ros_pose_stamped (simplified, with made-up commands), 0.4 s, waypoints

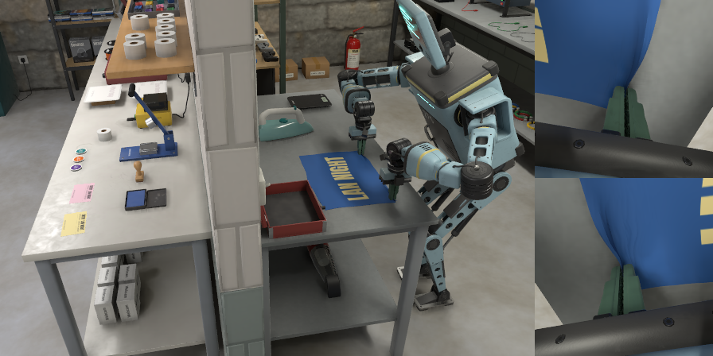R 381 -104 13, -1 0 -100, 100 -1 -1, 2. L 380 259 13, 0 0 -100, -100 1 0, 2. Base. Camera 1096 1687 1074, -13 -83 -53, -99 17 -2
right_pose: {position: {x: 0.3813, y: -0.1045, z: 0.0133}, orientation: {x: -0.712, y: -0.702, z: 0.002, w: 0.004}}
right_gripper: {position: 0.0025}
left_pose: {position: {x: 0.3797, y: 0.2593, z: 0.0132}, orientation: {x: -0.704, y: 0.710, z: 0.000, w: 0.001}}
left_gripper: {position: 0.0025}
base: {forward: 0.0000, left: 0.0000, turn_left: 0.000}

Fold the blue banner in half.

right_pose: {position: {x: 0.3692, y: -0.1067, z: 0.0163}, orientation: {x: -0.712, y: -0.702, z: 0.003, w: 0.004}}
right_gripper: {position: 0.0035}
left_pose: {position: {x: 0.3674, y: 0.2612, z: 0.0157}, orientation: {x: -0.704, y: 0.710, z: 0.000, w: 0.000}}
base: {forward: 0.0002, left: 0.0000, turn_left: 0.000}
